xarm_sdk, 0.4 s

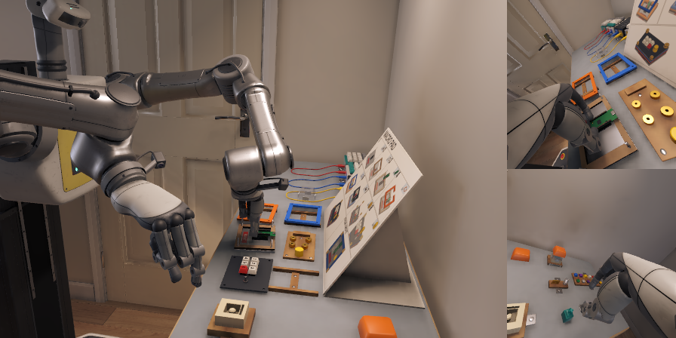R 531 -432 163, 31 -13 -94, 77 -55 32, 19, tips 15 26 134, 16 76 136, 7 47 80, -11 44 71. L 560 -1 27, 5 2 -100, 13 -99 -1, 7, tips 17 -34 123, 19 -68 124, 7 -49 68, -11 -46 61. Base. Camera 708 -917 481, -16 94 -30, 98 18 2
right.set_servo_cartesian([530.9, -431.6, 163.1, 161.2, -4.2, 55.6])
right.set_gripper_position(158)
right.move_thumb(14.5, 26.0, 133.9)
right.move_index(16.1, 75.9, 135.5)
right.move_middle(6.7, 47.1, 80.2)
right.move_ring(-10.7, 43.5, 71.1)
left.set_servo_cartesian([560.0, -1.3, 27.3, -179.4, -3.0, 7.4])
left.set_gripper_position(61)
left.move_thumb(17.0, -34.4, 122.6)
left.move_index(18.6, -67.5, 124.1)
left.move_middle(7.3, -48.5, 67.7)
left.move_ring(-11.1, -45.7, 60.6)
base.move(0.0, 0.0, 0.0)

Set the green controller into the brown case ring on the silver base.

right.set_servo_cartesian([531.1, -431.8, 162.9, 161.2, -4.2, 55.6])
right.set_gripper_position(157)
right.move_thumb(14.5, 25.2, 134.0)
right.move_index(15.8, 76.0, 135.4)
right.move_middle(6.5, 47.3, 80.0)
right.move_ring(-10.7, 43.1, 71.2)
left.set_servo_cartesian([559.8, -1.1, 22.9, -179.3, -2.9, 6.9])
left.set_gripper_position(0)
left.move_thumb(17.9, -45.3, 118.7)
left.move_index(20.2, -57.7, 119.7)
left.move_middle(7.3, -48.5, 67.6)
left.move_ring(-11.1, -45.6, 61.1)
